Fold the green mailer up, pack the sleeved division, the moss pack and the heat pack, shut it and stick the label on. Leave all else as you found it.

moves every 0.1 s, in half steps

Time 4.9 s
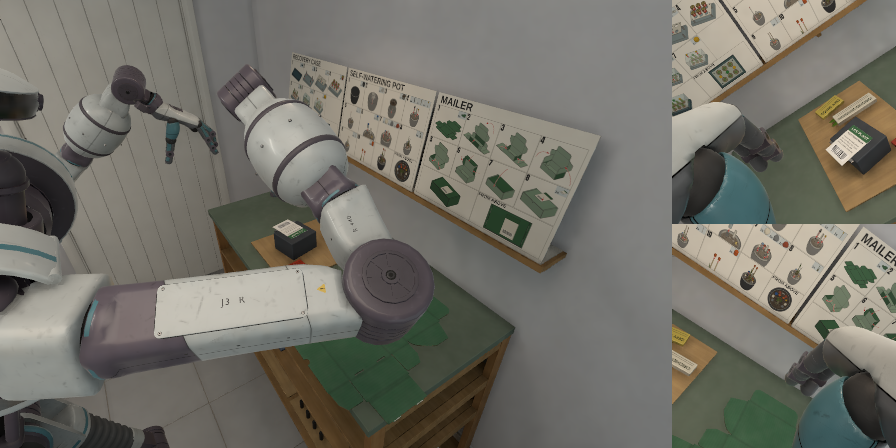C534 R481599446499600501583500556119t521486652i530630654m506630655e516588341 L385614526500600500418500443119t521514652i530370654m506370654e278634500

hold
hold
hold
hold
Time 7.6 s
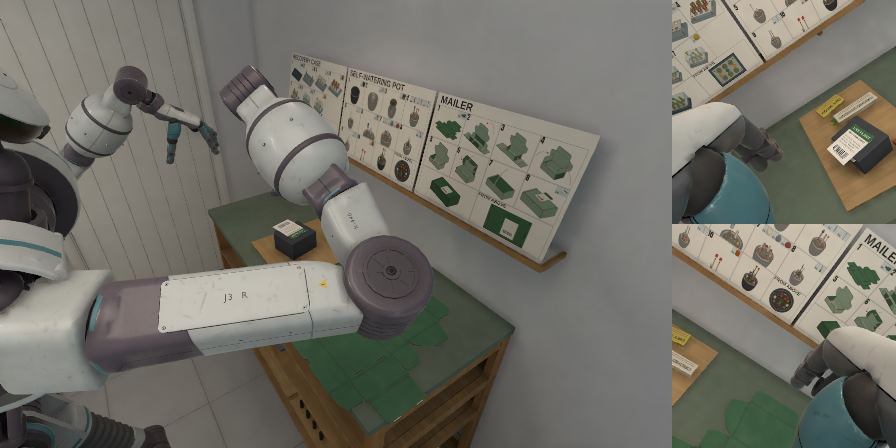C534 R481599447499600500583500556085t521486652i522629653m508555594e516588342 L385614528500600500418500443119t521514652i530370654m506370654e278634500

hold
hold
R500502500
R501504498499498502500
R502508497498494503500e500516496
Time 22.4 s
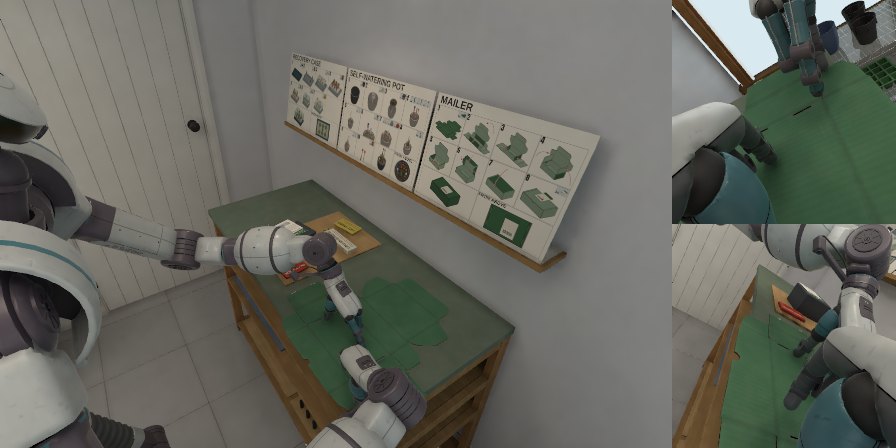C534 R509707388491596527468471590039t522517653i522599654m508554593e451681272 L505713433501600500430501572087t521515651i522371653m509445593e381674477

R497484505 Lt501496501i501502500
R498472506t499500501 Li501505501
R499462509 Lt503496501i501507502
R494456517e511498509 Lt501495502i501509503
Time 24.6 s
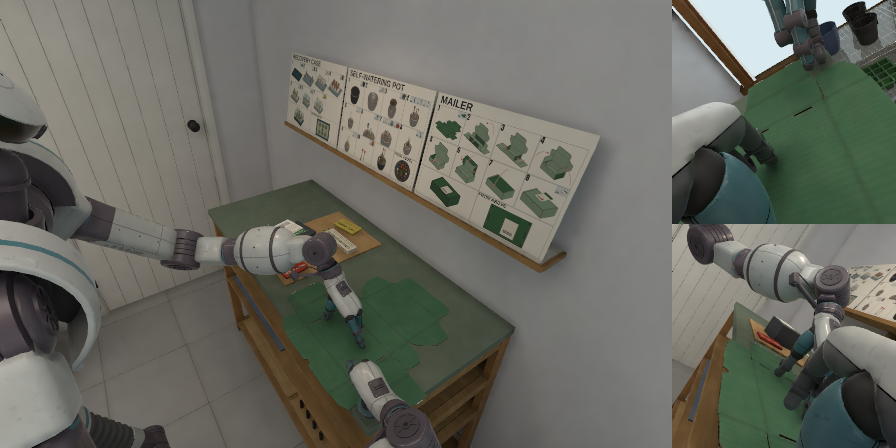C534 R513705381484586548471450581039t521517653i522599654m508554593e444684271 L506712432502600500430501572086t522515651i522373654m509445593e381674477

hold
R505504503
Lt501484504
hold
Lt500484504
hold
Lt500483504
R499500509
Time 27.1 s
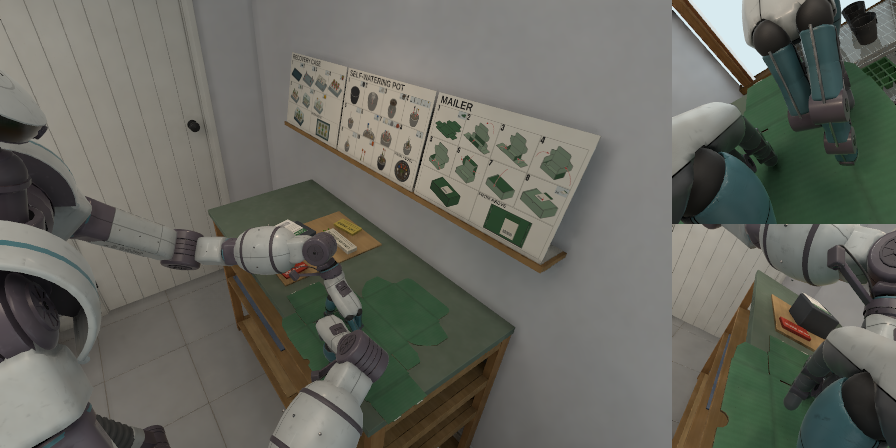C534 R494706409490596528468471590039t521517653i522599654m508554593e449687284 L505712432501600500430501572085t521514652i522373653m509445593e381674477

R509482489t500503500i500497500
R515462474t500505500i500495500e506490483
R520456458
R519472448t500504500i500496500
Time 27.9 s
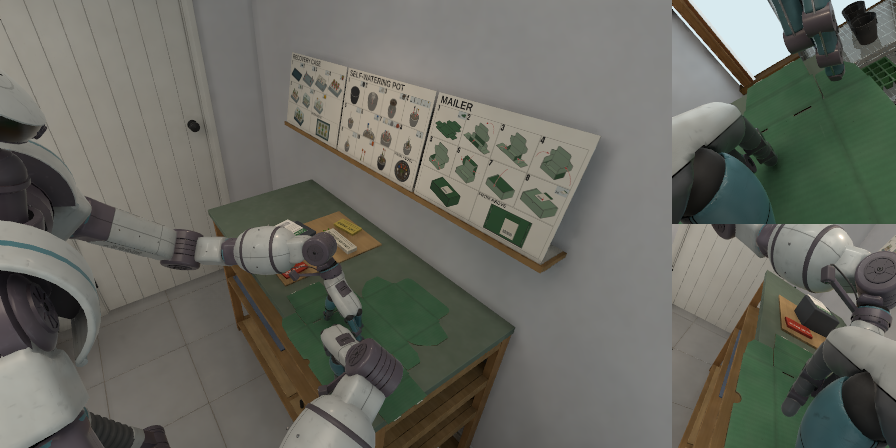C534 R499698392492597522464477590026t521526653i522590654m508554593e452681272 L505712433501600500430501572085t521514652i522373653m509445593e381674477

R506520475475488491500t500504500i500496500
R503520481475488491500t500505500i500496500
R501516487481490493500t500505500i501496500
R503510492489492495500t500505500i501496500 Lt501481504
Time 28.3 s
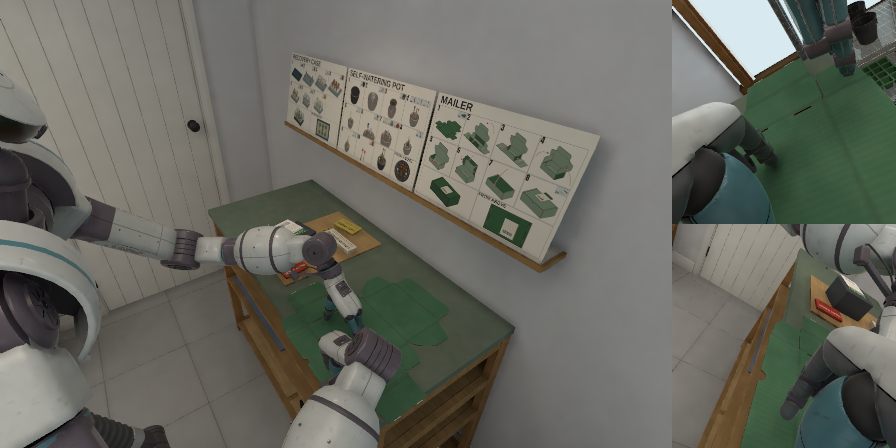C534 R499701388498600507457493590018t521531654i523586655m508554593e458676271 L505712433501600500430501572085t521514652i522373653m509445593e381674477

R502508497494496498500t500505499i500496500
Rt500505499i500496500
Rt500504500i500496500
Ri501496500
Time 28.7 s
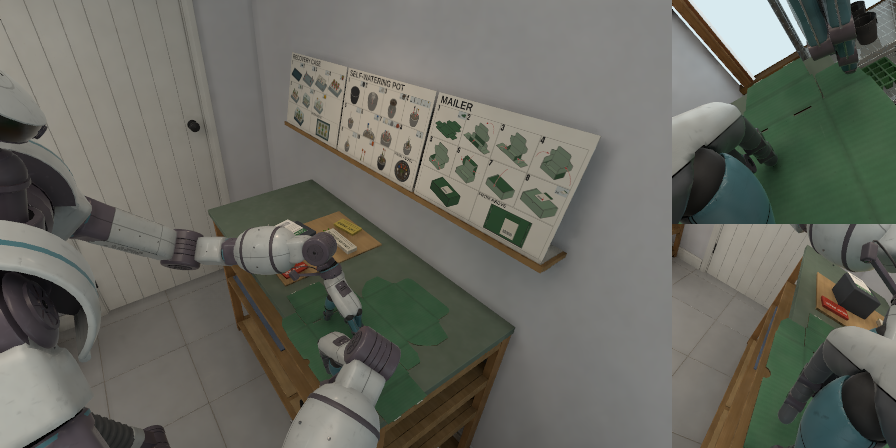C534 R499702387498600505456495589010t522537653i523581655m508554593e459675271 L505712433501600500430501572085t521514652i522372653m509445593e381674477

Rt500503500i501496500 Lt501482504
Rt499504500i500496500 Lt501483504
Rt500504500i500496500 Lt500484504
Rt500504500i500496500 Lt500485504
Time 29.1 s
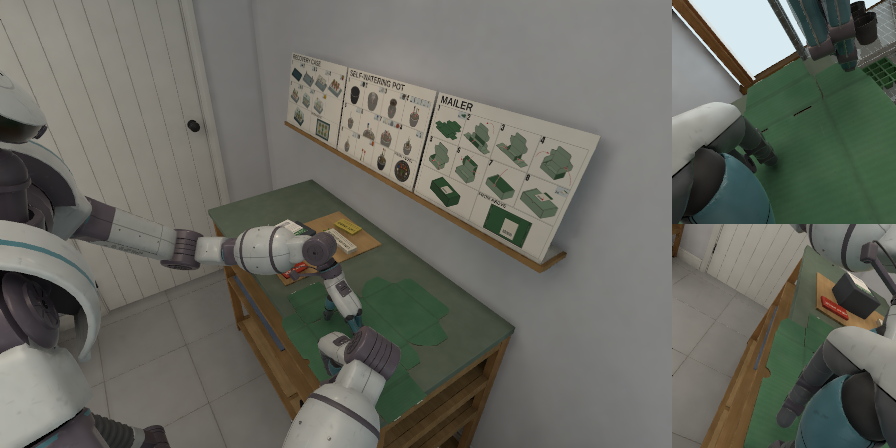C534 R499702387498600505456495589004t521541653i524576655m508554593e459675271 L505712433501600500430501572085t521515652i522373653m509445593e381674477

Rt500504500i500496500 Lt500486503i501515503
Rt500504500i501496500
Rt500504500i501496500
Rt500504500i501496500 Lt500486503
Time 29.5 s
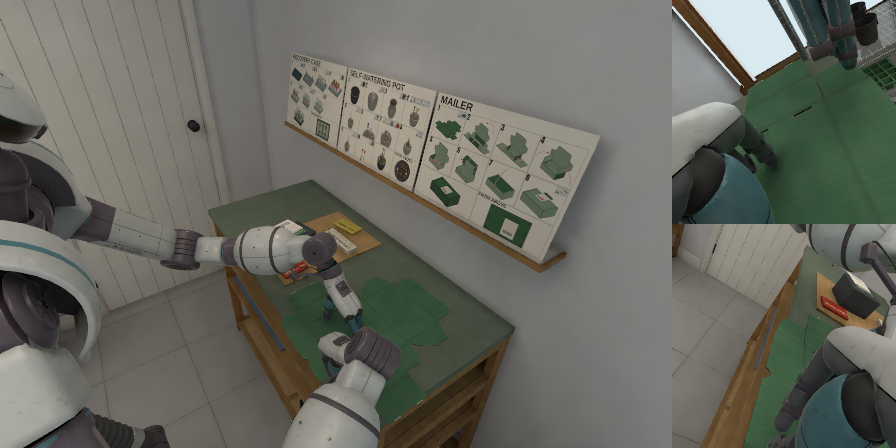C534 R499702387498600505456494589000t522545653i525571655m508554593e459675271 L505712432501600500430501572086t521515651i522373653m509445593e381674477

R504502500t500504500i500496500 Lt500488503
Rt500504500i500496500 Lt500489503
Rt500504500i500496500
Rt500502499i500498499 Lt500489503
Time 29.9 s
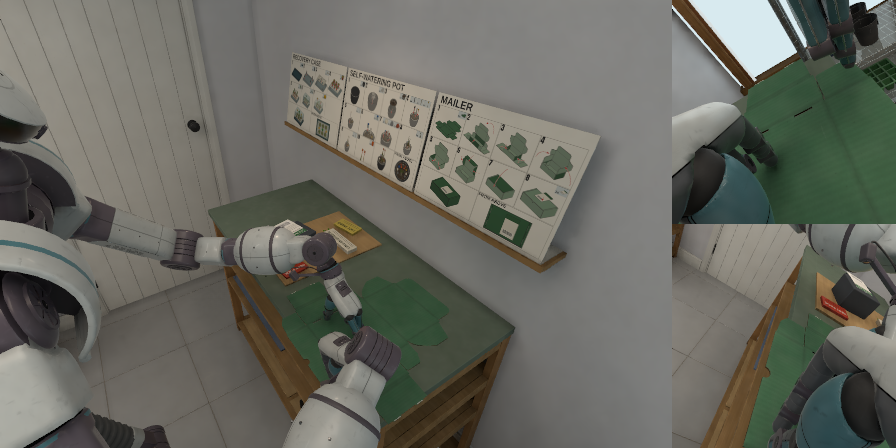C534 R499702387498600505456494589000t522549654i525567655m508554593e459675271 L506712432502600499430502572086t521516651i522373653m509445593e381674477

Rt500506498i501494498m500500498
Rt500508498i501492498m500499496
Rt500504499i501497499 Lt500489502
Rt500503499m500500496
Ri500497499m500500497 Lt500490502
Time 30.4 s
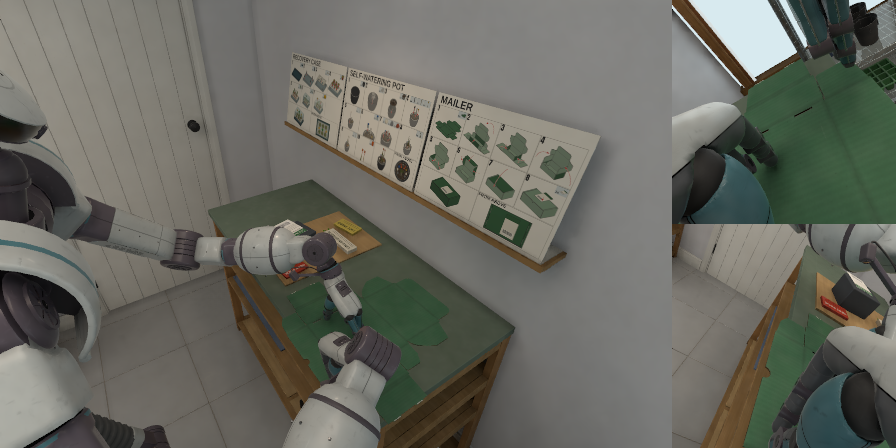C534 R499702387498600505456494589000t521550653i525567655m508553588e459675271 L505712432502600499430502572086t521516651i522373653m509445593e381674477

Ri500496499m500501497
hold
Ri501497499 Lt500492502
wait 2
Rt500503499
Lt500492501
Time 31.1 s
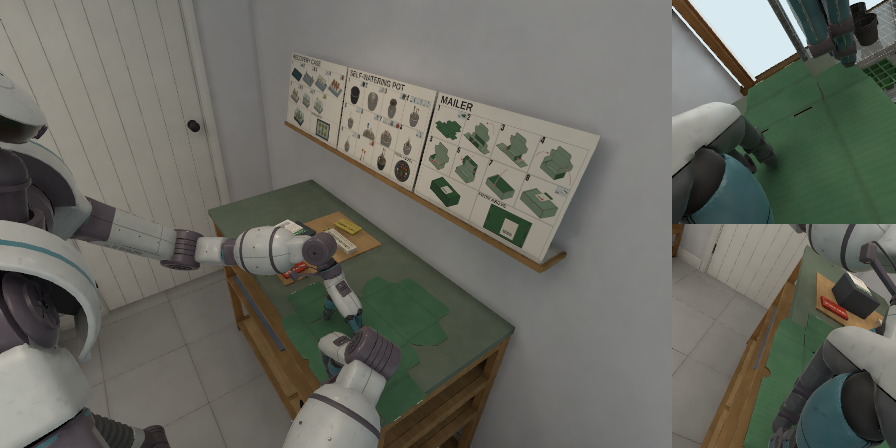C534 R499702387498600505456494589000t521550653i525567655m509554586e459675271 L505712432502600499430502572086t521516651i522373653m509445593e381674477

hold
Lt500493501
Lt500492502
hold
Li502515504
hold
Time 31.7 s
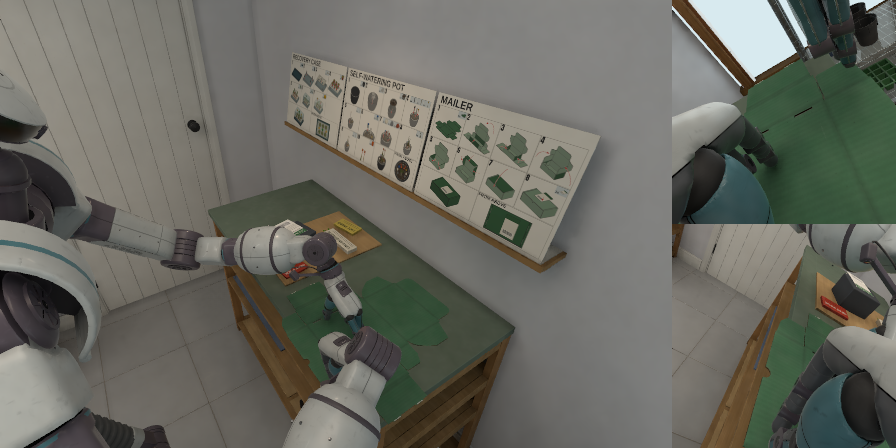C534 R499702387498600505456494589000t521550653i525567655m509554586e459675271 L506712432502600499430502572087t521517650i522374653m509445593e381674477

hold
Li501514503
hold
Rt500502499 Lt499491502
R509498508
R528486520 Lt499492501
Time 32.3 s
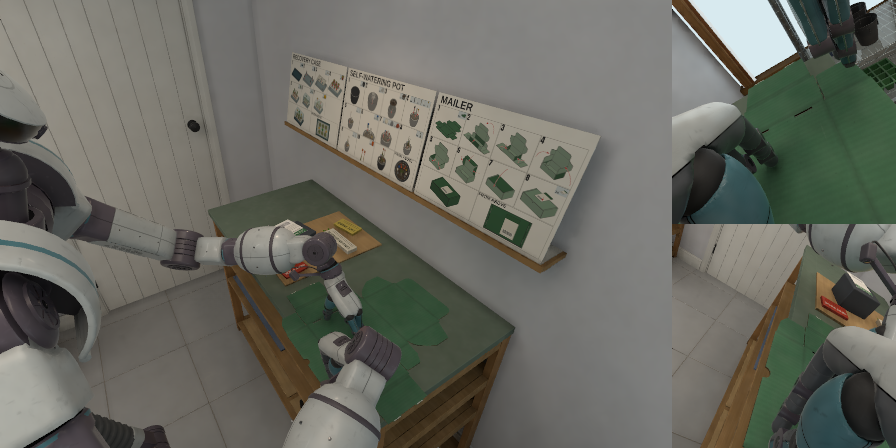C534 R500701388498600505456494589000t521550653i525566655m509554586e460675271 L506712432502600500430501572086t521516651i522374654m509445593e381674477

R545480534
R555484540e536502554
R556496543 Lt500492502
R552510541
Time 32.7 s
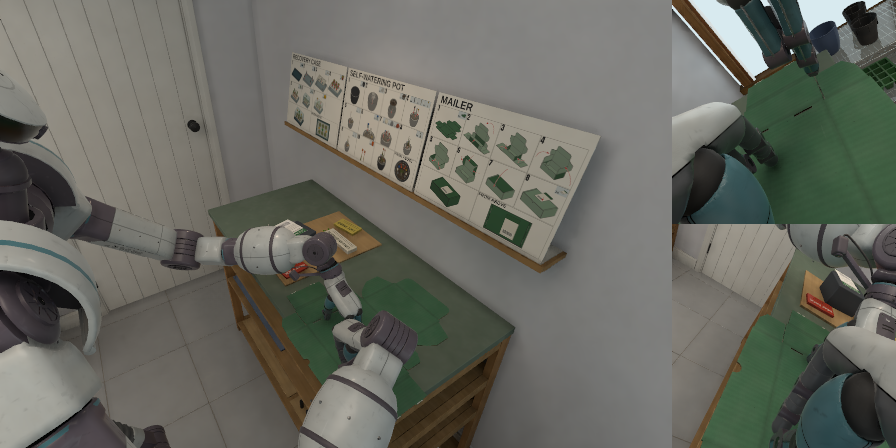C534 R509698395497600505456494589000t521549653i525566655m509554586e467675281 L505712432501600500430501572086t521516650i522373654m509445593e381674477

R548518536
R541524529t500503499
R533524523
R521520516
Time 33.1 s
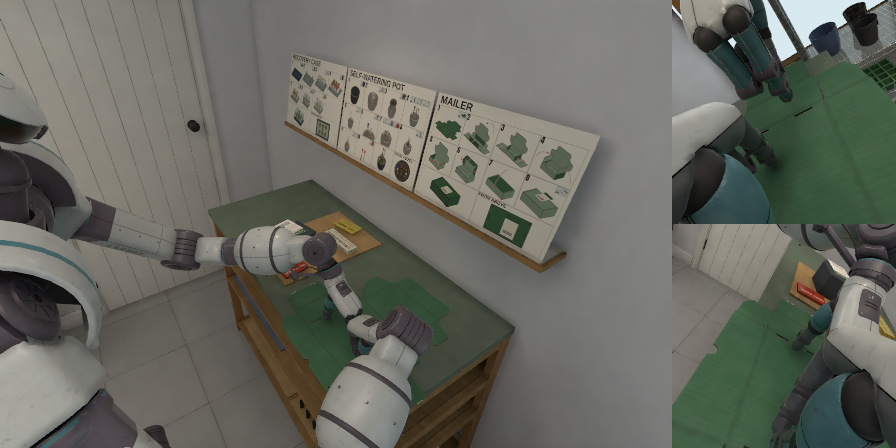C534 R517702401497600505456494589000t521550653i525566655m509554586e471675289 L506712432502600499430502572086t521516650i522374654m509445593e381674477

R512512510
hold
hold
hold
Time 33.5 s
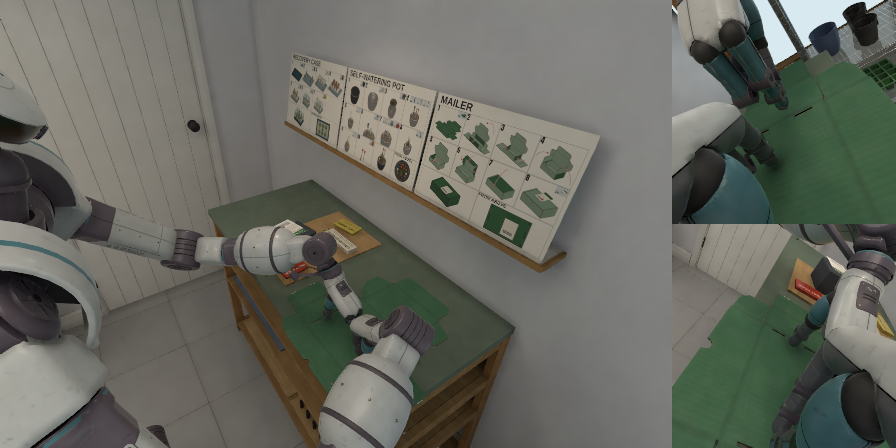C534 R518703402498600505456494589000t521550653i525566655m509554586e471676290 L506712432502600499430502572086t521516651i522374654m509445593e381674477

hold
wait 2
Lt499492501
Lt499493501
hold
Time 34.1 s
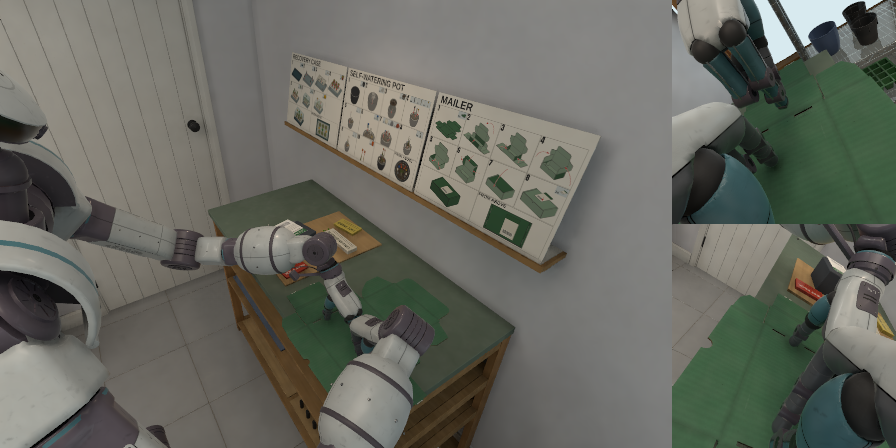C534 R518703402498600505456494589000t521550653i525566655m509554586e471676290 L505712432501600500430501572086t521516650i522373654m509445593e381674477

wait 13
Ri500498499
hold
R500496496503502502500t500501500i500499500
R492474476513508506500t500490501i499510502m500500502
R484460454520512510500t500475501i498522501m500500505
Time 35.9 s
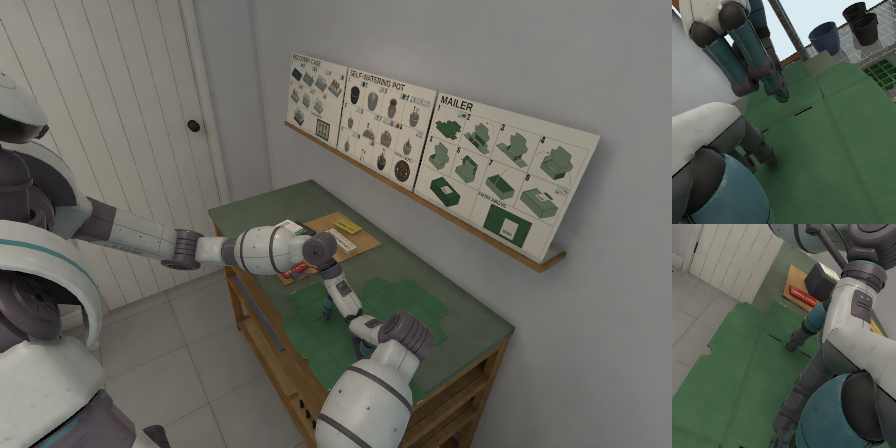C534 R517699399496599511459489590000t521545653i525572656m508554587e469676287 L506712432501600499430501572086t522516650i522374654m509445593e381674477

R480472435524514511500t500469500i497526500m500500507
R482500429524512511500t500475500i498520499m500500503 Li500514503
R486528436520510510500t500487499i498514499m500500503e428518442
R491542454515506507500e440518464
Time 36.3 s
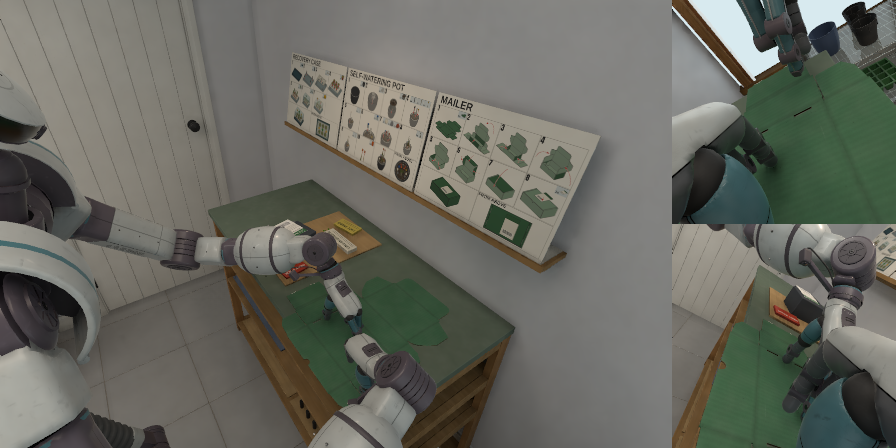C534 R513699386491596526467472590039t521517653i522598655m509554592e457678273 L505712432501600500430501572086t521516650i521374653m509445593e381674477

R495550478e459516483
R496548495
R500536504499500502500t500500501
R502524504i500499500
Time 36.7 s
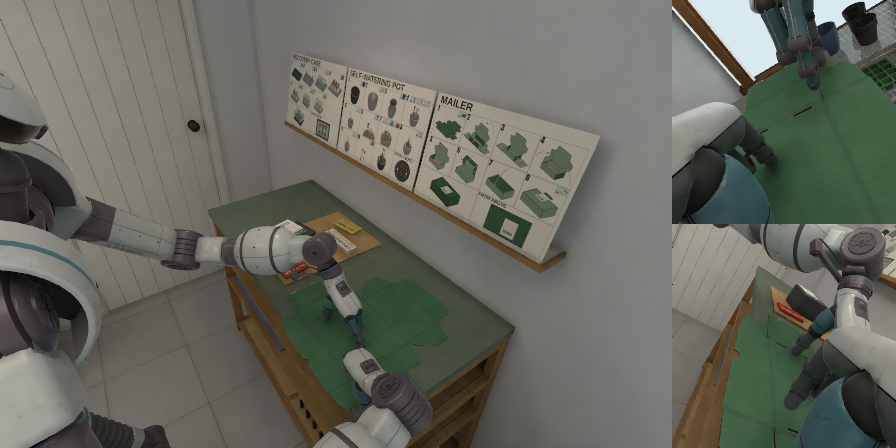C534 R511707385490595528468470590041t521516653i521600655m509554593e451681271 L505712432501600500430501572086t521516650i521374653m509445593e381674477

R503512502t500501500 Lt500493501i501514503
hold
R502504501 Li502514503
Lt500493502
hold
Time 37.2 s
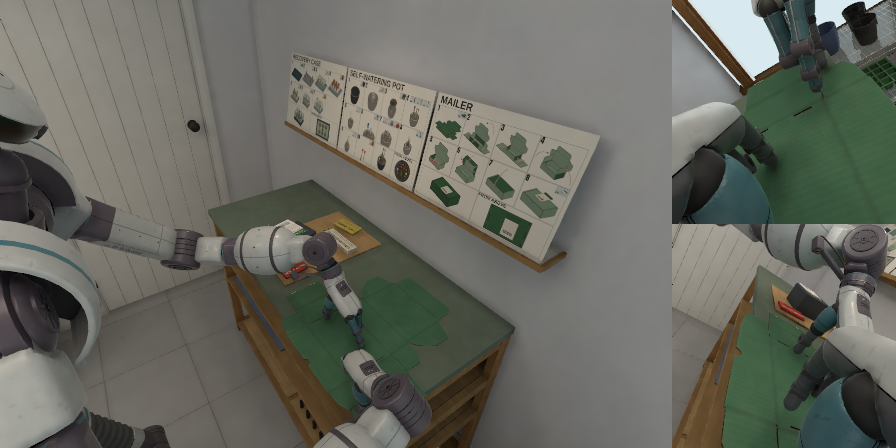C534 R511708385490596528468471590039t521517653i521599655m509554593e450681271 L505712432501600500430501572086t521516650i522373653m509445593e381674477

hold
R503504502
R503508502
hold
hold
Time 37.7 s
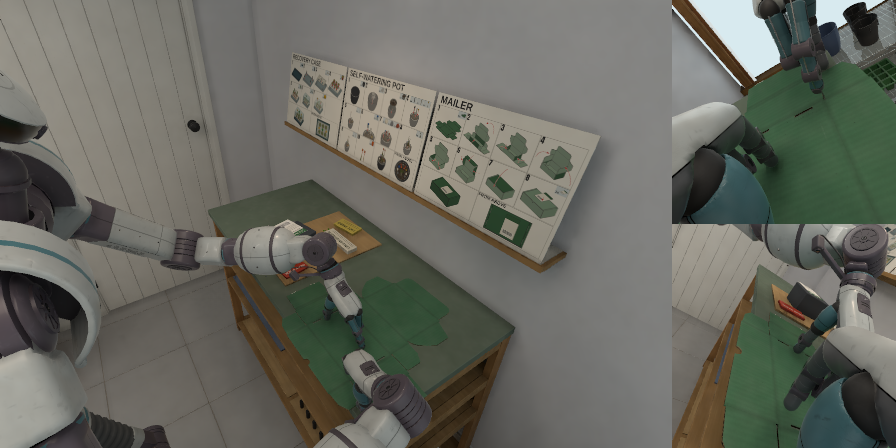C534 R511708385490596528468471590039t521517653i521599655m509554593e450681271 L506712432502600499430502572086t521516650i522374653m509445593e381674477

hold
R497506512
R493504522
R492502523
R494500517t500500501
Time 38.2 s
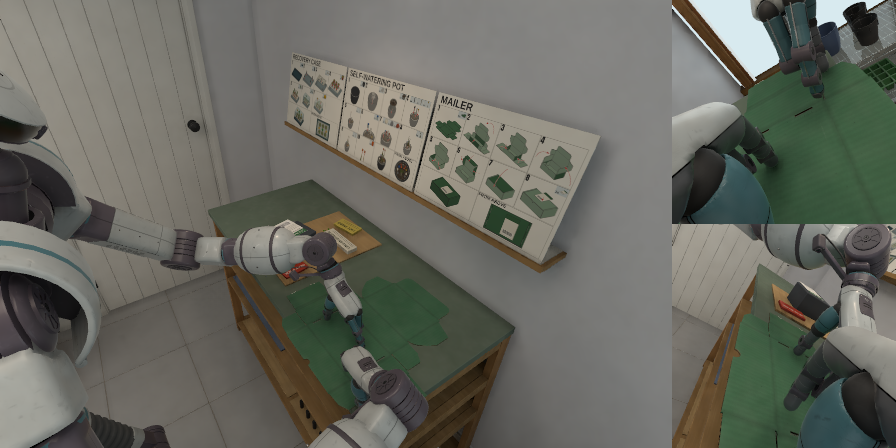C534 R510708387491596527468471590042t521514653i521599655m509554593e451681272 L506712432502600499430502572086t521516651i522374653m509445593e381674477

R497490512
R496478509t501506500 Lt500492502
R494464513t501508500
R490456520t501510500
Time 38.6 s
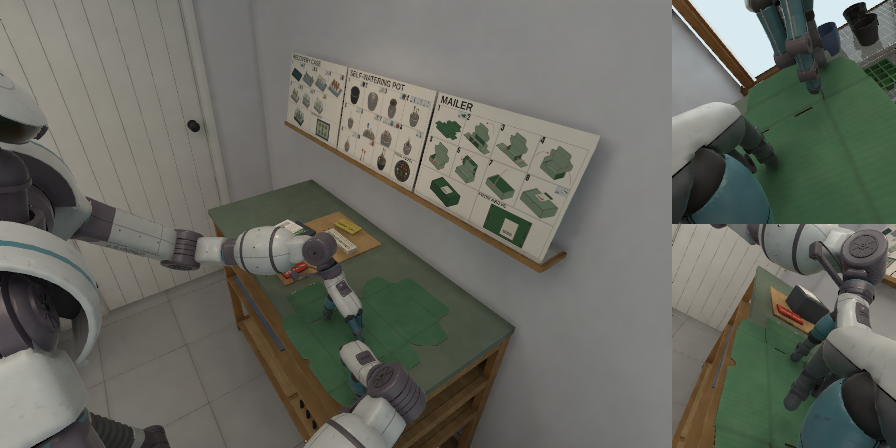C534 R509704389491596527468471590046t520510653i521599655m509554593e452681272 L506712432502600499430502572086t521516651i522374654m509445593e381674477

R485454531t502512500 Lt500493501
R483460534t503514500
R491468518505500503500t503515499 Lt500493501
R506478494511500505500t503516499
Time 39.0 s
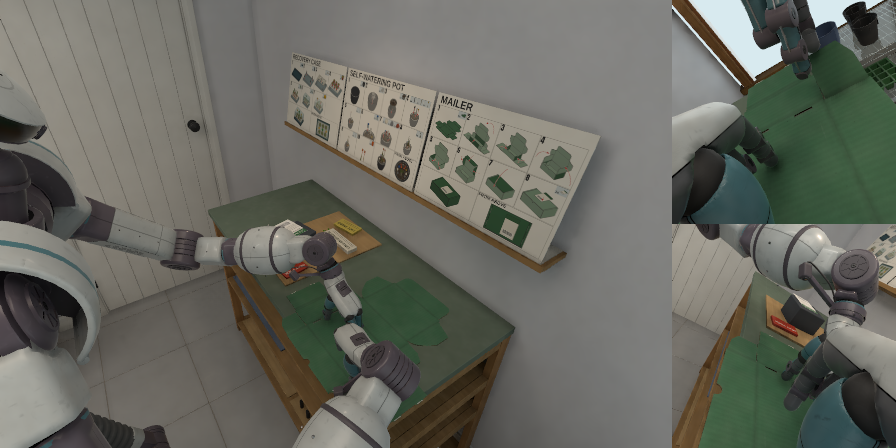C534 R506694393491596527468471590041t521515654i521599655m509554593e455680274 L505712432501600500430501572086t521516650i522373653m509445593e381674477

R528496463517500506500t502512499e478506486
R542514442521500509500t500498500e469508482
R540546442522500510500t499493501
R530566457522500510500t499492501 Li501515504
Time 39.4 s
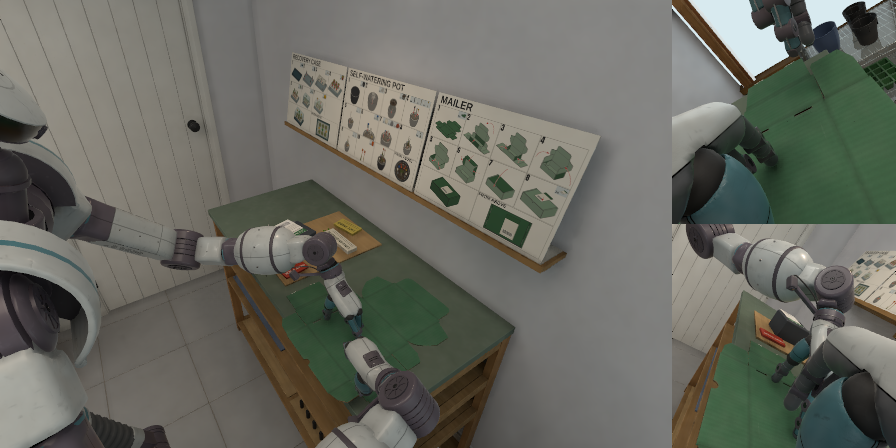C534 R512696384487591540470458585034t522522653i521599655m509554593e449681271 L506712432501600500430501572086t521516650i522373653m509445593e381674477

R516568479516500508500t499495500
R509550494509500504500 Li501514503
R503528502
hold
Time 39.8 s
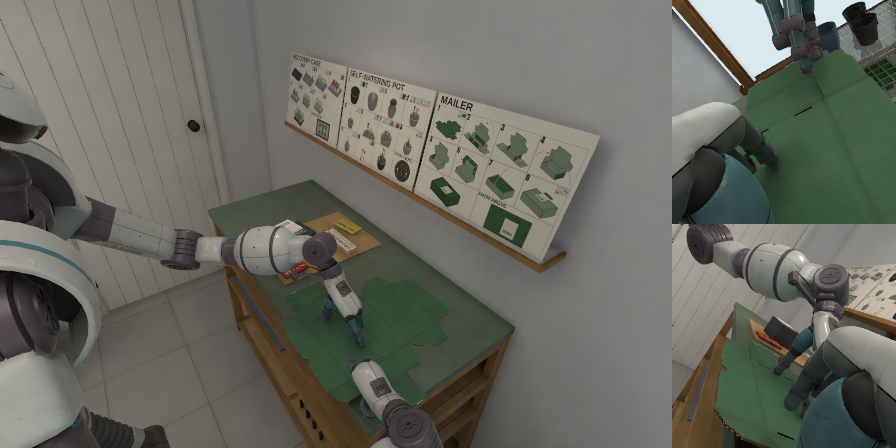C534 R514706381483586548471449581039t521517653i521599655m509554593e444685273 L506712432501600500430501572086t521516650i522374654m509445593e381674477

hold
hold
hold
hold
hold
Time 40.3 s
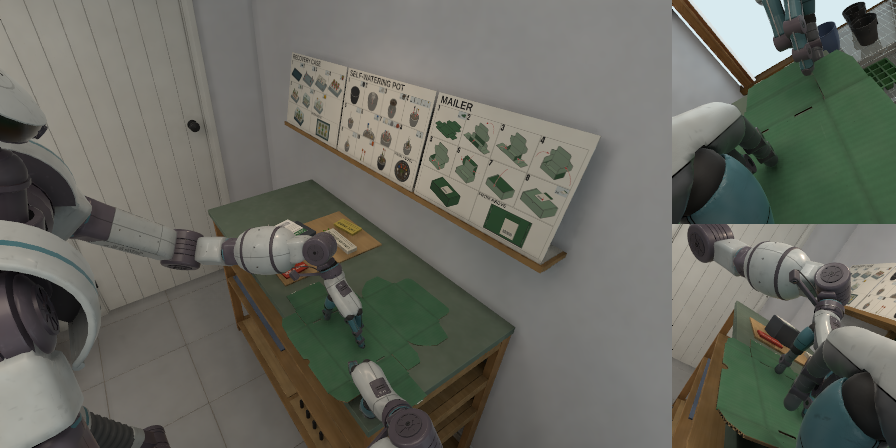C534 R514706381484586547471450581039t521517653i521599655m509554593e444685272 L506712432501600500430501572086t521516650i522374653m509445593e381674477

R485498526 Li500514503
R469492552497500501500
R458482568492500497500
R462474566486502496500
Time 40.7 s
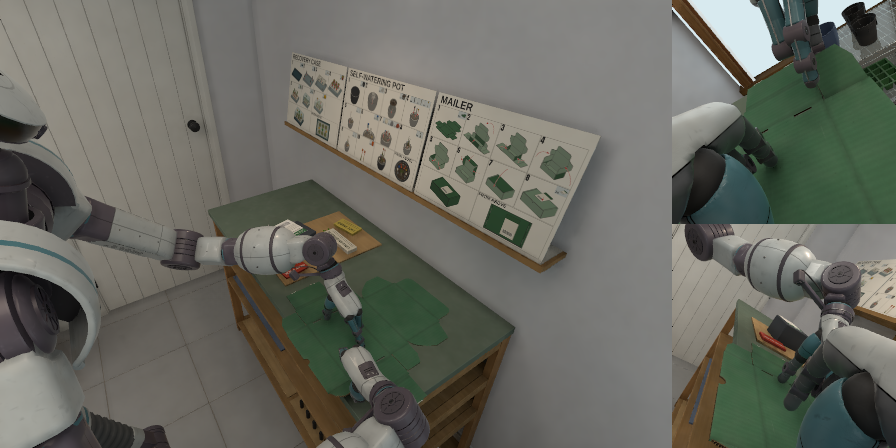C534 R507703391485588544470453583040t521516653i521599655m509554593e444686275 L505712432501600500430501572086t521516650i521374653m509445593e381674477

R462474566481502493500
R462480566478500493500
R462496566481500493500
R464510563484500495500t500502500
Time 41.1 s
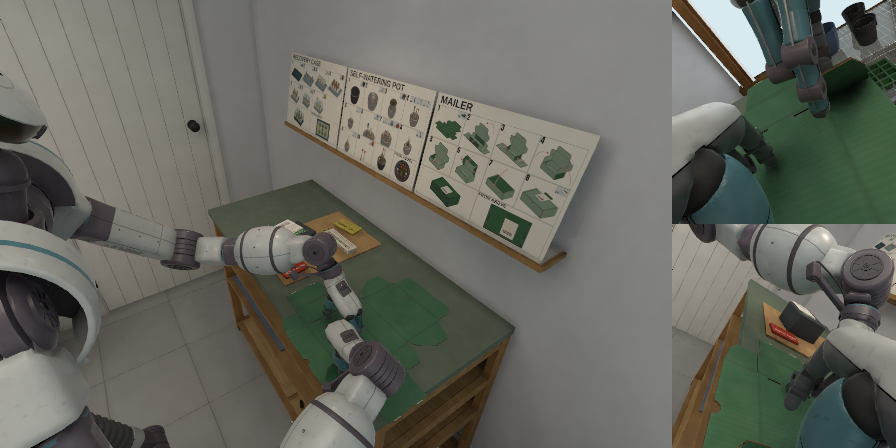C534 R499701403490595531469468589041t521515653i521599655m509554593e450685279 L505712432501600500431501572086t521516650i521374653m509445593e381674477

R470526550t501503500 Li502514504
R479532536496500500500e488518526
R490532520
R497524512 Li501514503
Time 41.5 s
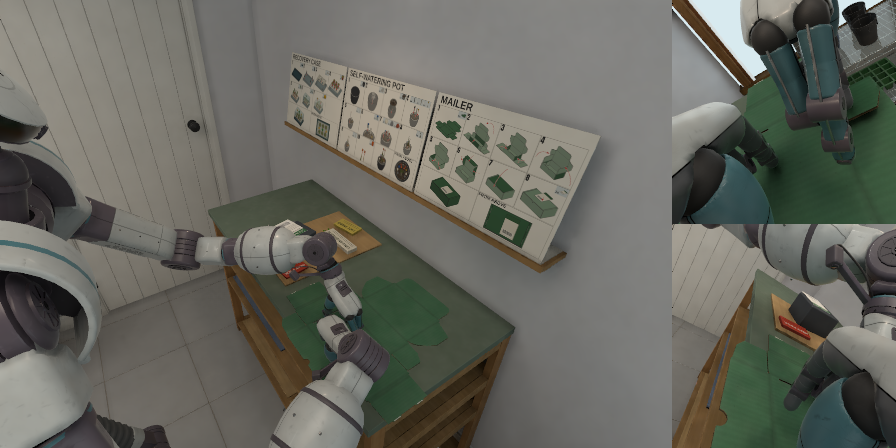C534 R495706409490596527468471590039t522517653i521599655m509554593e449688284 L505712432501600500430501572086t521516650i522374654m509445593e381674477

Li501513503
Li501512503
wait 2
Rt500502501
Li501511502
Ri500499500
